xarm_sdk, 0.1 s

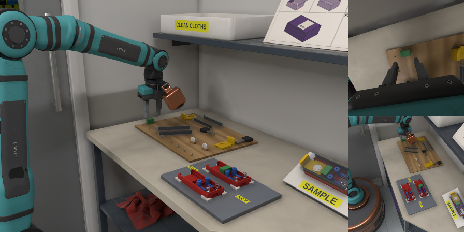R 643 185 58, 1 15 -99, 100 -5 0, 42. Camera -48 -973 482, 54 78 -31, 82 -57 -2
arm.set_servo_cartesian([643.4, 184.8, 57.6, 179.9, -8.9, 87.0])
arm.set_gripper_position(325)

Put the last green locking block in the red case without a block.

arm.set_servo_cartesian([647.4, 206.8, 54.1, 180.1, -10.0, 86.5])
